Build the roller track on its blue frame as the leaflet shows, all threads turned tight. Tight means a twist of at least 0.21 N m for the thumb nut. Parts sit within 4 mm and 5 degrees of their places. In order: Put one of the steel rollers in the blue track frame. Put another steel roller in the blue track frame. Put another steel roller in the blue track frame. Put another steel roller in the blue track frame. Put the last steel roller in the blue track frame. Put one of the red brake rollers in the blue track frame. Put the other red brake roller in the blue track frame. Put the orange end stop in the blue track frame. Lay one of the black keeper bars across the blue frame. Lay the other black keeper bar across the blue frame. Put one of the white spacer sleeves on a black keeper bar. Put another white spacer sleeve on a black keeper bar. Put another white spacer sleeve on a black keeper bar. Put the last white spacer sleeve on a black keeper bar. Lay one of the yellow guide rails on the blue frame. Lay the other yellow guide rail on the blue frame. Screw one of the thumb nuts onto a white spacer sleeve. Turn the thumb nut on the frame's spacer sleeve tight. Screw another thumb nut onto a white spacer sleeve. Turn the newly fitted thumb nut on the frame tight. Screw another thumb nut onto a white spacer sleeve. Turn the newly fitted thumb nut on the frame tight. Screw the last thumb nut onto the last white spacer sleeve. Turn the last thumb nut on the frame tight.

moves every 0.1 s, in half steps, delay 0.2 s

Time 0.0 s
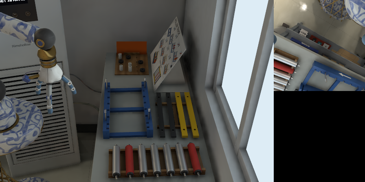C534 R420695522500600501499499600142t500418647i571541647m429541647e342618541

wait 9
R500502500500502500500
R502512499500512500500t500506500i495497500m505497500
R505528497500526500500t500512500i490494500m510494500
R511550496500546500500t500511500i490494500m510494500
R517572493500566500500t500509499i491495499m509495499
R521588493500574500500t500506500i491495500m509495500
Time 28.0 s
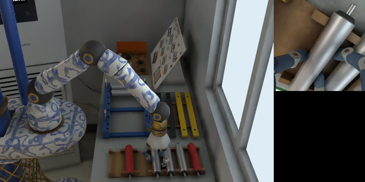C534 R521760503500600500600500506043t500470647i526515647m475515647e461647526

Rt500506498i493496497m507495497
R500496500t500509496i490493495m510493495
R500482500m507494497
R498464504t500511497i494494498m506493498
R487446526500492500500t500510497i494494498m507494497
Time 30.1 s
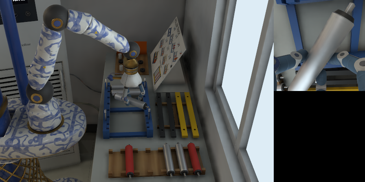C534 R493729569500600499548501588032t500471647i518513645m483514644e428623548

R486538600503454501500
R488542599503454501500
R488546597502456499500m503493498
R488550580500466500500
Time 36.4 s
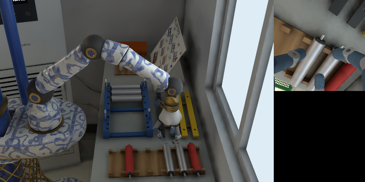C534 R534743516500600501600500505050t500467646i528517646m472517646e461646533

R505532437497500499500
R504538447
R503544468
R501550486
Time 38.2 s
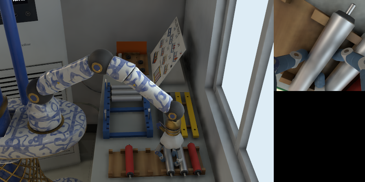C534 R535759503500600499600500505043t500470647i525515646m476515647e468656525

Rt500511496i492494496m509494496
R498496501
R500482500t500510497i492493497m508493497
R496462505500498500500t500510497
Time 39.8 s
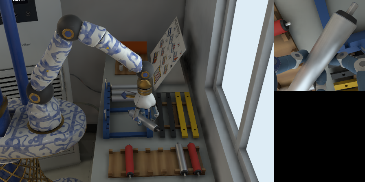C534 R505735543501600499564500576030t500472646i517513644m484513644e435626541

R439486595501452502500
R445502598501452502500i500496499m500496499
R464530594501448502500t500506498i501497500m499497500
R483556588501448502500i502498500m498497500
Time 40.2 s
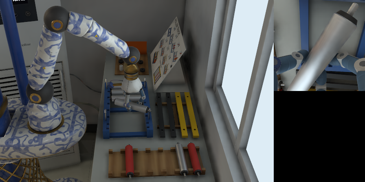C534 R492731562501600499532500595030t500473647i516513644m484513644e426622546

R500574569501456502500t500505498
R504578548503468501500i503498500m497498500
R503562526503484501500i502497500m498497500
R500540509t500507497i499496499m501496499
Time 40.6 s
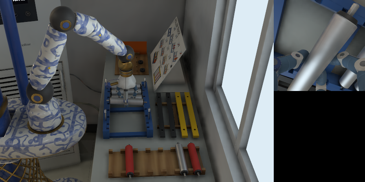C534 R489743579500600499499501600031t500472647i517514644m483513644e437627550

R500518500t500508497i496495498m503495498
Rt500509497m504494498
Rt500510497i495494498m505494498
hold
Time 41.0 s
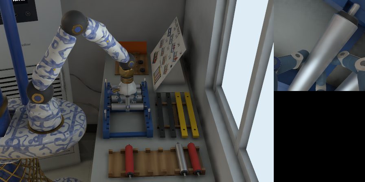C534 R489751581500600500494500600031t500473646i517513644m483513644e441629550

R500502500
R499512498501498497500t500508498i498496499m502495499
R496522498500496496500t500507498i500497500m500496500
R497526499t500506498i502498500m498497500
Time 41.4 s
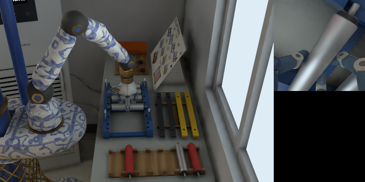C534 R489751581500600500495500600029t500473646i516513644m484513644e442629551

R500522500t500504498i503498500m497498500
R500514500t500503499i504499501m496499501
Ri504499501m496499501
Rt500505499i501497500m499497500
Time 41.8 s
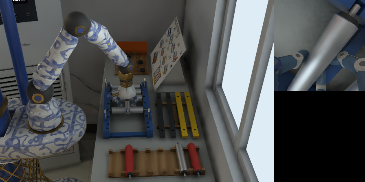C534 R489756580502600500493500600032t500473647i518514645m483513645e444631552

Rt500506498i498497499m502497499
Rt500505498i498497499
Rt500502499i501499500m499498500
Rt500497500i506501501m494501501
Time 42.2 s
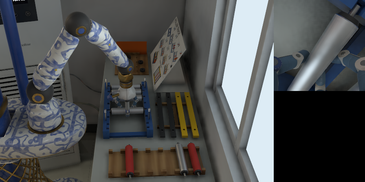C534 R489757581502600500493500600033t500474646i520513645m481513646e444631552

Rt500494500i509503501m491503501
Rt500494500i508503501m491504501
Rm494503500
hold
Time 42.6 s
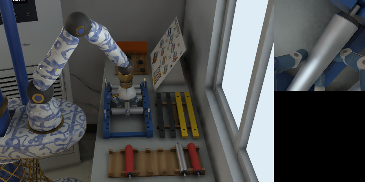C534 R489757581502600500493500600048t500467647i528516646m473516647e444631552

Rm499500500
R500498500
R500482500
R503462498500502500500
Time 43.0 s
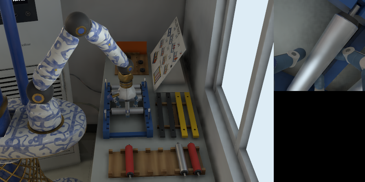C534 R489756581502600500493500600051t500466647i529517647m471517647e444631552

R520438491500512500500
R541422483500526500500
R563422473501542502500
R576432464501554502500
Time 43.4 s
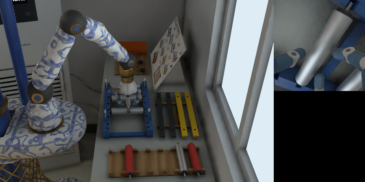C534 R494743578502600500506500600051t500466647i529517647m471517647e439628549

R586448449500558500500
R587464439500560500500
R583484427500558500500
R579498420500554500500
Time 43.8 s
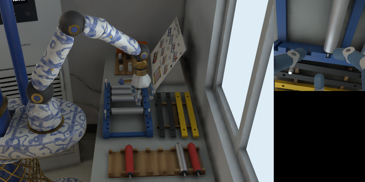C534 R512733567501600500546500589051t500466647i529517647m471517647e442629547

R573508414500550500500
R571512411500550500500
R568518410500556500500
R566520409500562500500
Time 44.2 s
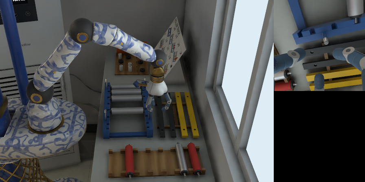C534 R527735549500600500575500566051t500466647i529517647m471517647e452636543

R563522409500562500500
R561524410499560498500
R558522416499554498500
R550520426501546497500
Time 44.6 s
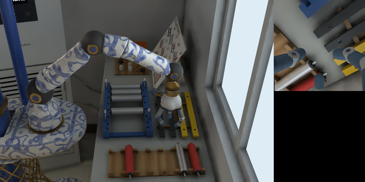C534 R539739533499600500595501532051t500466647i529517647m471517647e463647538

R535514445501534497500
R521510465499520498500
R513504486499508498500
R504500495
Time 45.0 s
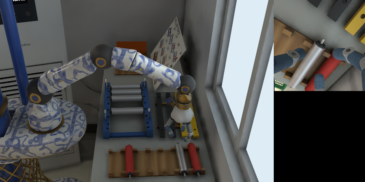C534 R546742521500600500600500507051t500466647i529517647m471517647e470656534

R500500500500500500500
hold
R500500500
R499498498
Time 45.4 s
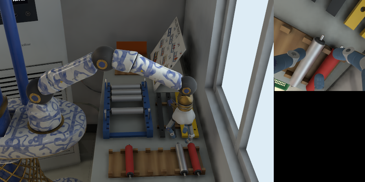C534 R547742520500600500600500505051t500466647i529517647m471517647e470657533

R500502484
R502508467
R506518446
R506526434
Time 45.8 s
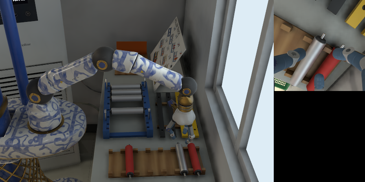C534 R547743515500600500600500506051t500466647i529517647m471517647e470658532

R505534440
R503540457
R502548480
R500552491
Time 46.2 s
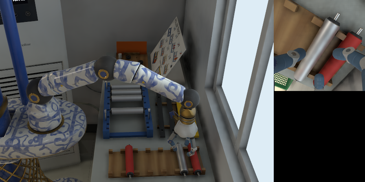C534 R548750505500600500600500506051t500466647i529517647m471517647e473665526

R501544497
R500532500
R501516502
hold
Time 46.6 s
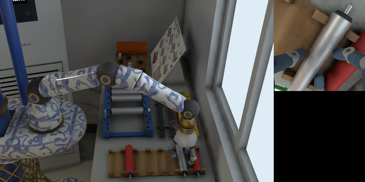C534 R548760504500600500600500506051t500466647i529517647m471517647e475669525

R500500500
hold
Rt500503500i498499500m503499500
Rt500505500i496497500m505498500
Rt500505500m505498500
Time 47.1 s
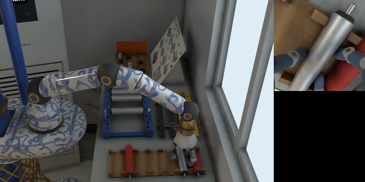C534 R548760504500600500600500506051t500466647i529517647m471516647e475669525

Rt500501500i496498500m505497500
Rt500502499i497499499m502498499
Rt500506498i494496497m506496497
Rt500510497i491494496m509494496
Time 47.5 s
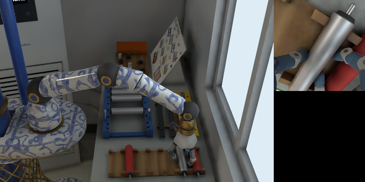C534 R548760504500600500600500506042t500469647i524515647m476514647e475669525

Ri491494496m509494496
R500494500t500510497i492494497m508494497
R500480500
R497464502500498500500
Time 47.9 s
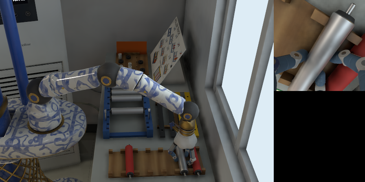C534 R548760504500600500600500506034t500471646i519513644m481513645e475669525

R478446517500480500500
R460432534500462500500
R442430552500452500500
R432442558500448500500
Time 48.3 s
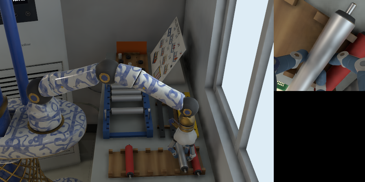C534 R544750508500600500598500519032t500471646i517513644m483513644e470659526

R426458563501444502500
R420472566499438503500
R418482570499434503500
R417490573499432503500
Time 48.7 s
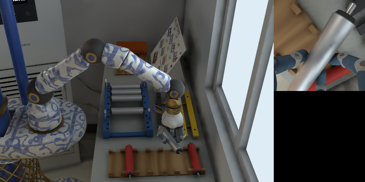C534 R532741518501600500586499551032t500471646i517513644m483513644e457642531

R417494573501434502500
R416498571501434502500
R418500570501432502500
R418502570499430503500
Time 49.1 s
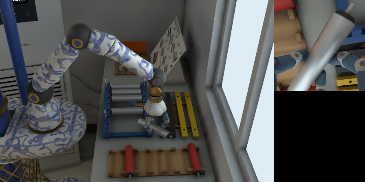C534 R515739533501600500553500585032t500471646i517513644m483513644e444631535

R420504569499440503500
R424512564501454502500
R439532551501466502500
R458550535501472502500
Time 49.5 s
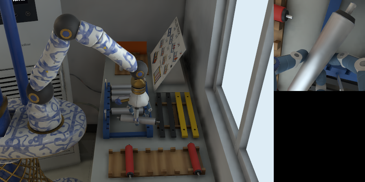C534 R496741549500600499507501600032t500471646i517513644m483513644e434625539

R479548519501484502500
R491534508
R497516502
hold
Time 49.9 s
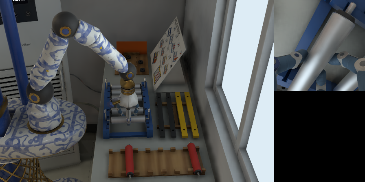C534 R490749554500600500494500600032t500471646i517513644m483513644e437627540

R502498499500500500500
hold
R500500500
R499510503500502500500
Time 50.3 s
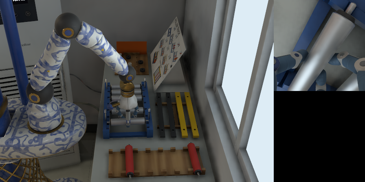C534 R490751554500600500494500600032t500471646i517513644m483513644e438627540

R499518503
R501522502500502500500
R500520500
R500512500
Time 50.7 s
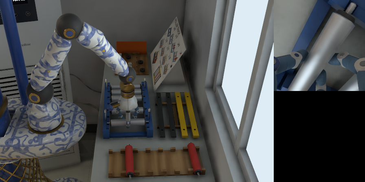C534 R490753555499600500495500600032t500471646i517513644m483513644e440628540

R500504500
hold
hold
Rt500508498i498496499m502495499
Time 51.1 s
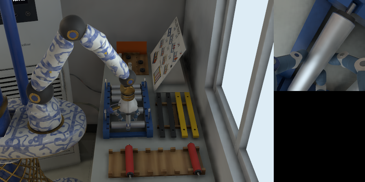C534 R490756555500600500495500600032t500471647i517513644m483513644e442629540

Rt500503499i504499501m496499501
Rt500498500i510502502m490502502
Rt500496500i511503502m488503502
R500500500t500496500i511503502m489503502
Ri506502501m494502501
Rt500499500i502501500m498501500
hold
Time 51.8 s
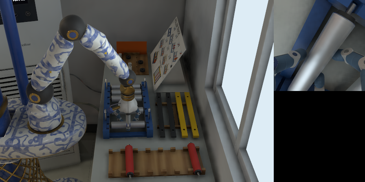C534 R490756555500600500495500600051t500466647i529516647m471516647e442629540

R500490500i499500500m501500500
R500474500
R500454493500510500500
R501438481500524500500
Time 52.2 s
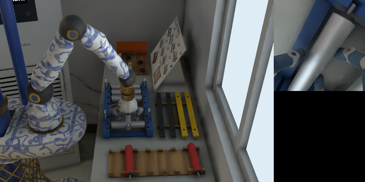C534 R490754555500600500495500600051t500466647i529517646m471517647e440628540

R501440462500544500500
R504458442500562500500
R506476434501574502500
R505488437501578502500
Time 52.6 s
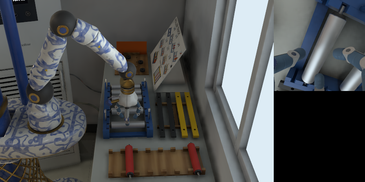C534 R490743549500600500518500598051t500466647i529517647m471517647e431624540

R506494441500578500500
R505498440498576501500
R505500437498576501500
R505502440500576500500
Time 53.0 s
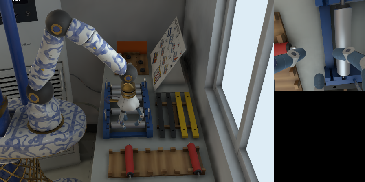C534 R491741535500600501573500569051t500466647i529517647m471517647e431624538

R504502442499574498500
R504504442499566498500
R503506450500552500500
R504506463500536500500
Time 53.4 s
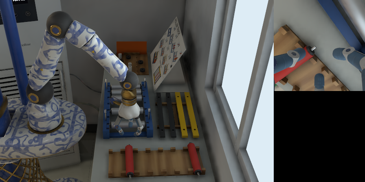C534 R492741522500600500597500523051t500466647i529517647m471517647e432625536

R501504478498520501500
R500502493
hold
R500500500500500500500
